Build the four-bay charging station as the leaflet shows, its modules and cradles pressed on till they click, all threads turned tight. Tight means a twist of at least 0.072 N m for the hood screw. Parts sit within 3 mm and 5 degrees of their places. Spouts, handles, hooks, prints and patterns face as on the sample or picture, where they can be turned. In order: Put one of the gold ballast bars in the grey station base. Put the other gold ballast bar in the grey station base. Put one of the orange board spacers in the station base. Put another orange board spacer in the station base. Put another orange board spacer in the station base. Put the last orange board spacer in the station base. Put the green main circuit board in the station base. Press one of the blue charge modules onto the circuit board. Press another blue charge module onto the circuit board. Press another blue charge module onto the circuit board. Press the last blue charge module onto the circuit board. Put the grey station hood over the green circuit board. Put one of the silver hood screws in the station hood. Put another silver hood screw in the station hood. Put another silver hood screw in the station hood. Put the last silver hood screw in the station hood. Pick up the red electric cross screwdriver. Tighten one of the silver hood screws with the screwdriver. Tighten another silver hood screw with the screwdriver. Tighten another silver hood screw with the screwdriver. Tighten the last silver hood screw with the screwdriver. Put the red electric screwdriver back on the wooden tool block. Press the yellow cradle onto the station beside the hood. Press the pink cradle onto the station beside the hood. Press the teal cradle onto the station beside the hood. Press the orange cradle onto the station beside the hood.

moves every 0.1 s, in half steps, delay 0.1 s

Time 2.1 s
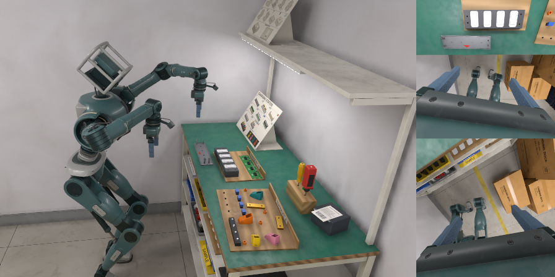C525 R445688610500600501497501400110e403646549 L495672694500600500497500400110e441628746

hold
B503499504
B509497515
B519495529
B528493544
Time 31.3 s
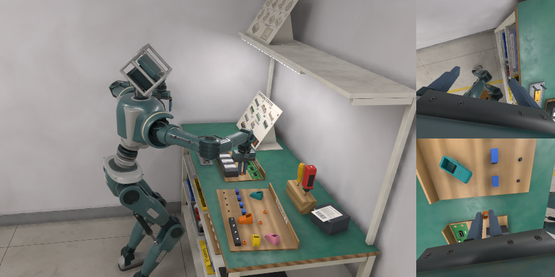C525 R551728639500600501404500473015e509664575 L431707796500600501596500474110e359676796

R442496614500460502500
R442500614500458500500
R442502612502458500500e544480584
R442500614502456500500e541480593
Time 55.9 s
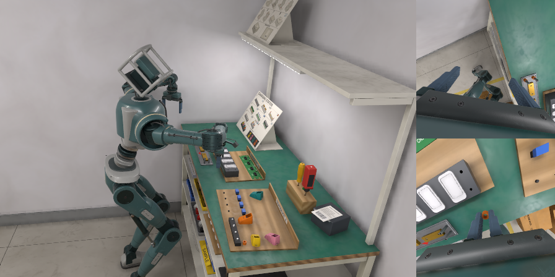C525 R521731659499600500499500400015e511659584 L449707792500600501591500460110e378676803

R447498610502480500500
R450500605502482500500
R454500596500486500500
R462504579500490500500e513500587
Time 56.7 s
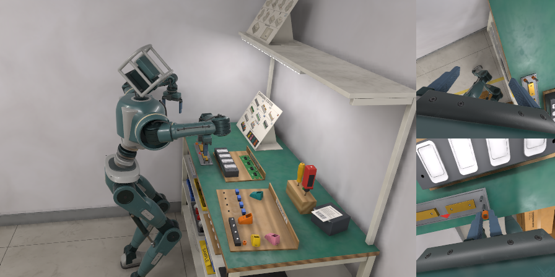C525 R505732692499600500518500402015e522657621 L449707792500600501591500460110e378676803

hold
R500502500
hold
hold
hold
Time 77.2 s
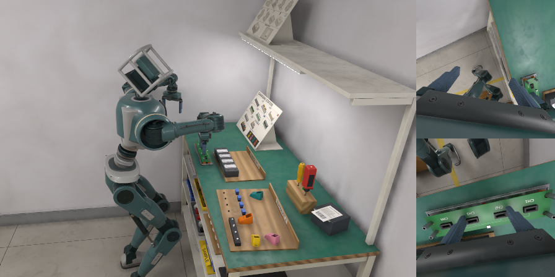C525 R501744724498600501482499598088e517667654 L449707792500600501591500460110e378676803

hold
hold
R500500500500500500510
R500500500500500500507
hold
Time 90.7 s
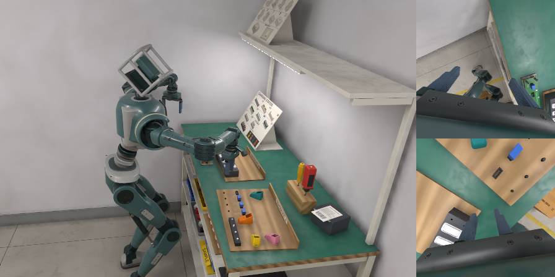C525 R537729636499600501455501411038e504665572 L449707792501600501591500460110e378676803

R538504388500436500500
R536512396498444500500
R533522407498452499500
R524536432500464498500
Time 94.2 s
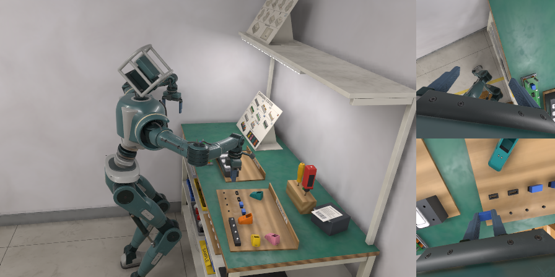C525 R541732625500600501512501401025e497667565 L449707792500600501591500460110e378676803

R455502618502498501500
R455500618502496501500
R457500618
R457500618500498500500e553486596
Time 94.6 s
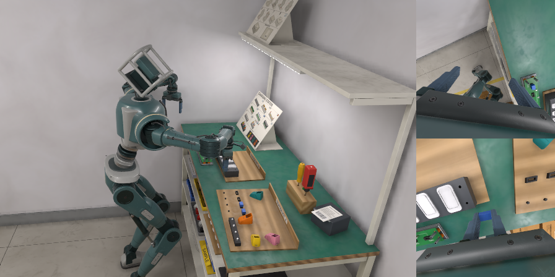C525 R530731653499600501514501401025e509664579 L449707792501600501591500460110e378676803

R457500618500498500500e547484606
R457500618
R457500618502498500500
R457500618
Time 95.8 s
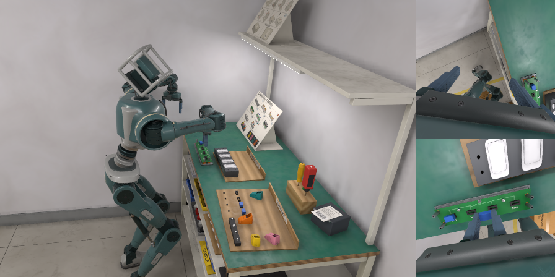C525 R504732724499600500518500402025e518664650 L449707792500600501591500460110e378676803

R487522540
R495524520
R499516506
hold
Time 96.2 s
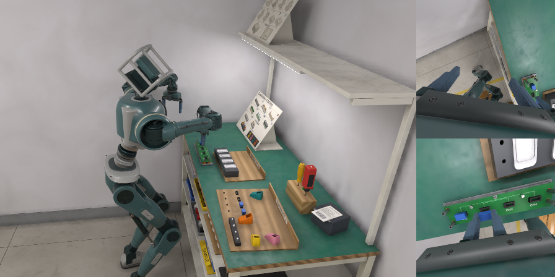C525 R501737732499600500518500402025e514667659 L449707792500600501591500460110e378676803

hold
R498508500
R498516500
R498518500
R500518500
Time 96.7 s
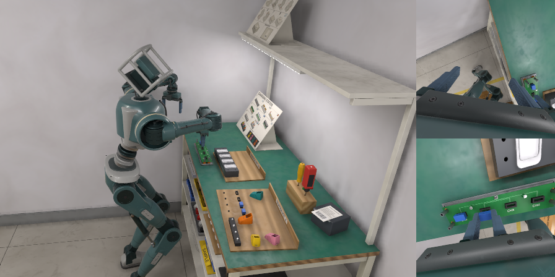C525 R501738732499600500518500402025e514669660 L449707792500600501591500460110e378676803

R500522498
R498524499
R498518499
R499516502
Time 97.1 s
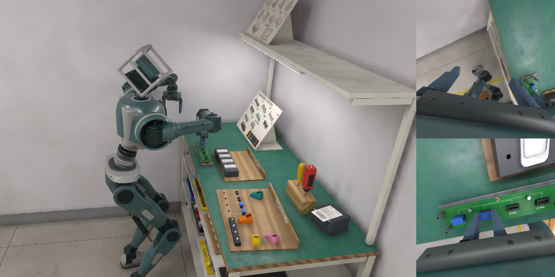C525 R501742732500600501518501402025e514670660 L449707792501600501591500460110e378676803

R497516505499498502500
R498516507
R497520505
R497524503
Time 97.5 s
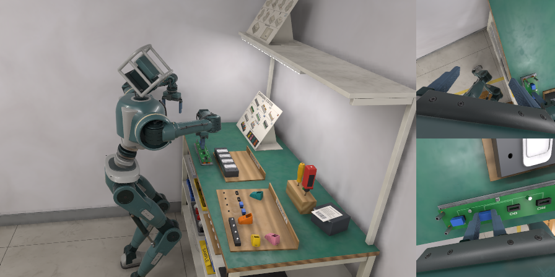C525 R501742733499600500518500402025e513671661 L449707792501600501591500460110e378676802

R498528499500500502500
R497534495
hold
hold
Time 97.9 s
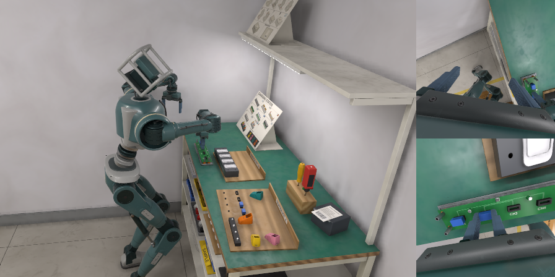C525 R501742733499600500518501402025e513671661 L449707792501600501591500460110e378676803

R498516499
R500502500500500500510
R500498500500500500509
hold
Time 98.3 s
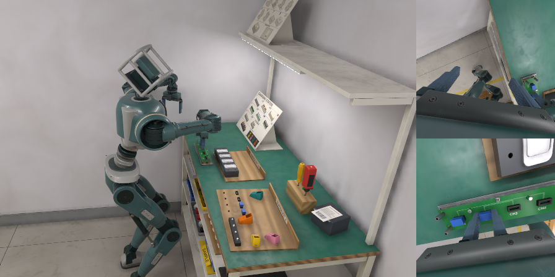C525 R501742733499600500518501402031e513671660 L449708792500600501591500460110e378676803

hold
R500494500
R500474500
R502454491500500500504
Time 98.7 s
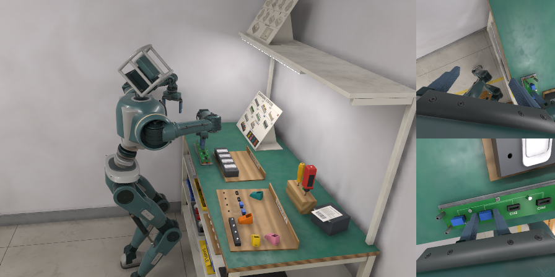C525 R501742732499600500518500402034e513671660 L449707792501600501591500460110e378676803

R518456448
R535472401
R544488378500502500500e541478381
R544496378e530482379
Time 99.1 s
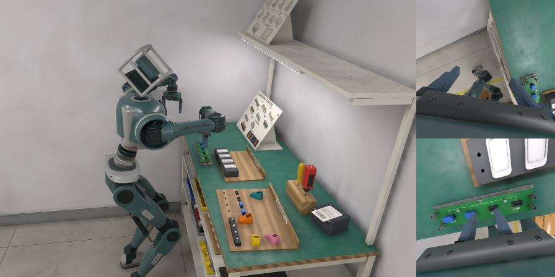C525 R505733719499600501518501402038e518666650 L449707792501600501591500460110e378676803

R541500381e520488380
R541502381500502500500e510492380
R542502378
R541500381498502500500
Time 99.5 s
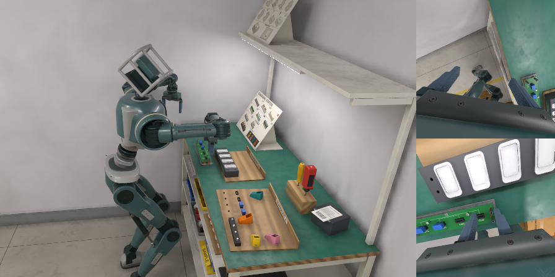C525 R514733694500600501517501401038e523663624 L449707792500600500591500460110e378676803

R541500381498502500500
R541500383498502500500
R541500383498502500500
R541502383498504500500
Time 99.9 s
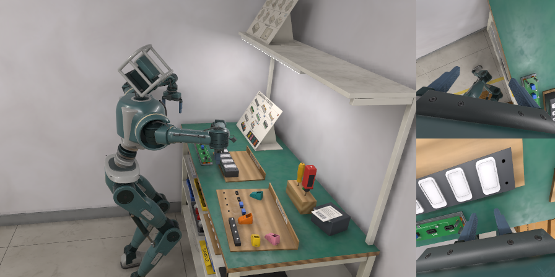C525 R523733670499600501516501401038e519663599 L449707792501600501591500460110e378676803

R541502383e449504401
R541502381e442504405
R541500383500502500500e438508414
R541500383e439512427
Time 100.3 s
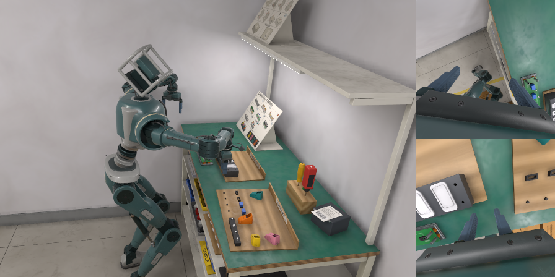C525 R531733645499600501514501401038e508664578 L449707792501600501591500460110e378676803

R541500383e439512435
R541500383498502500500
R541500383
R540500385498502499500
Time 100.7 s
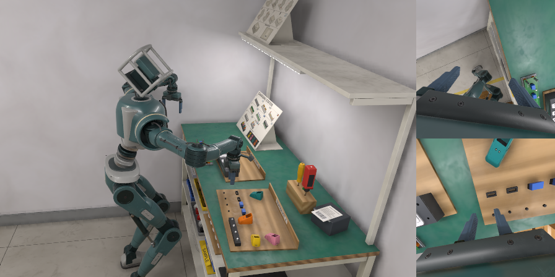C525 R540733621499600502512502401038e495667563 L449707792501600501591500460110e378676803

R539504390500502498500
R535510399
R529518419
R522526441
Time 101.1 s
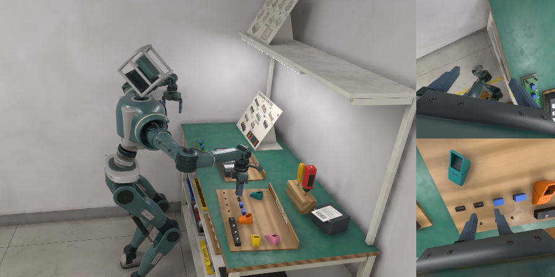C525 R548735599500600502511502401038e486670557 L449707792501600501591500460110e378676803

R512528466
R504526484
R501516496
hold
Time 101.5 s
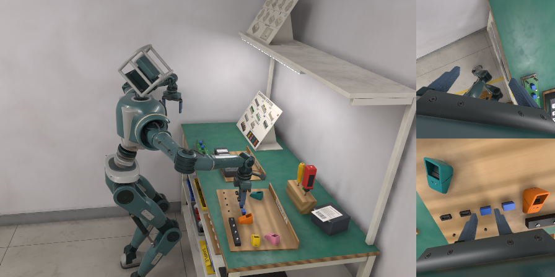C525 R550740592500600501511501401038e485671556 L449707792501600501591500460110e378676803

R500500502500502500500
hold
hold
R500514500
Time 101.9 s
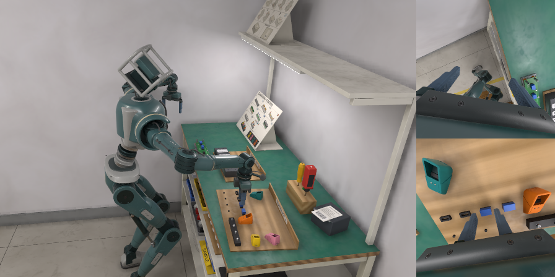C525 R550740592500600501511501401038e486671556 L449707792500600501591500460110e378676803

R498526500
R498528500
R500520500
R500510500
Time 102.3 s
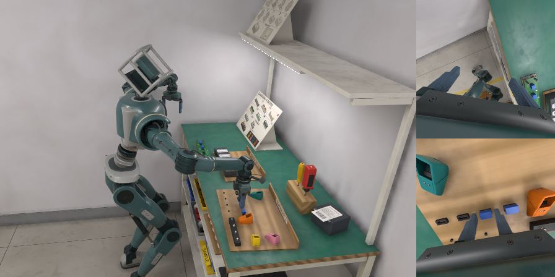C525 R550745592500600501511501401038e486671557 L449707792500600501591500460110e378676803

hold
hold
R500500500500500500462
hold
hold
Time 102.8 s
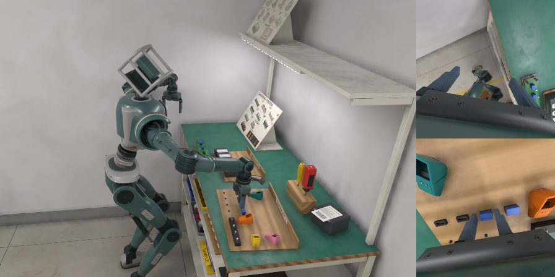C525 R550746592500600501511501401033e486671557 L449707792500600501591500460110e378676803

hold
hold
hold
R500472500
R498444507
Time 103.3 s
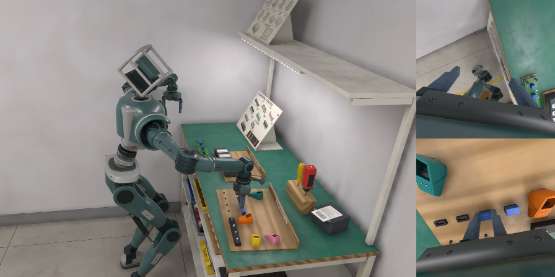C525 R550746592500600501511501401025e486671557 L449707792500600501591500460110e378676803

R487432540
R472440577500498500500
R463462602e525482517 Le498500500
R460482613
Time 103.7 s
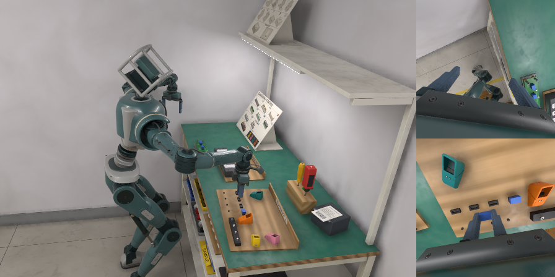C525 R547734600500600501511501401025e486670557 L449707792500600501591500460110e378676803

R458496615500498502500
R457500618
R457500618500498500500
R457500618500498500500e559482557
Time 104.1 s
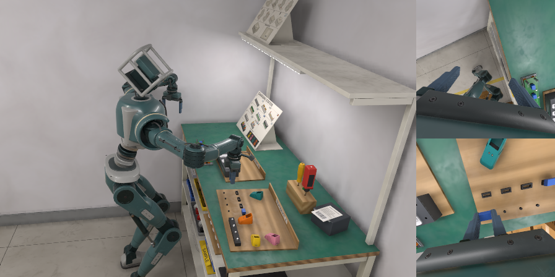C525 R538731624499600501512501401025e495667563 L449707792500600501591500460110e378676803

R456502616502496500500e560480568
R458500615
R458500615
R457500618500498502500
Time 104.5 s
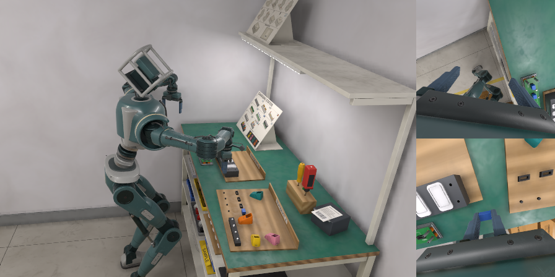C525 R529731648500600501514501401025e508663577 L449707792500600501591500460110e378676803

R457500618
R457500618500498500500e544490611
R459500617502498500500e534490613
R458498615502496500500e524494616
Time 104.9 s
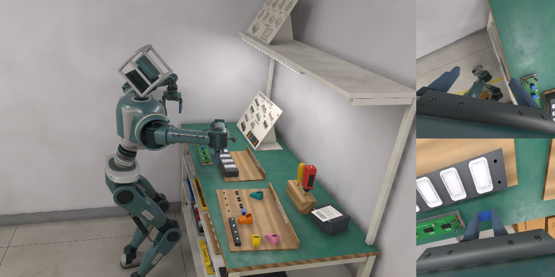C525 R520731672499600500515500401025e519662599 L449707792500600501591500460110e378676803

R458498615e515500620
R458500615e506502618
R459502611
R463506602502498500500
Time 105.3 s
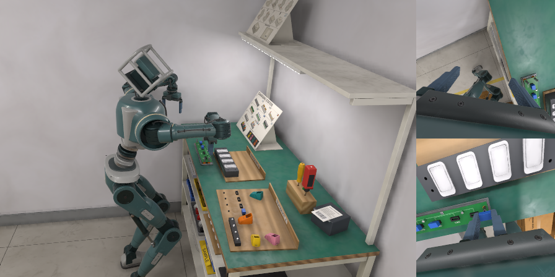C525 R511731696499600500517500401025e522661624 L449707792500600501591500460110e378676803

R469512584
R477518563
R487520538
R494522518
